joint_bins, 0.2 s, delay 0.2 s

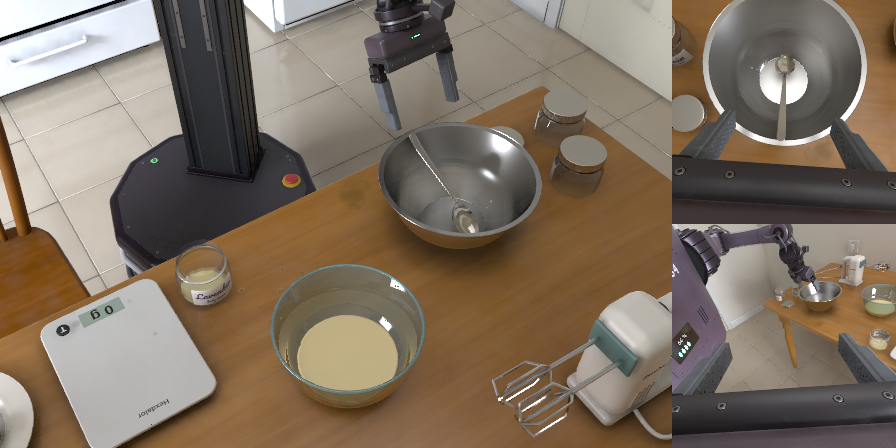R joints 12 66 17 135 -63 50 -103, 320 -112 1169, -10 95 -30, 99 7 -9, 110. L joints 104 107 -106 120 -75 -28 -34, 371 535 919, 31 34 -89, 74 -68 0, 98. Torso joints 700. Camera 1225 595 1619, -65 -15 -75, -21 98 -1

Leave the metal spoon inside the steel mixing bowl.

129 129 128 128 130 129 129 255 74 133 189 141 126 151 142 253 127
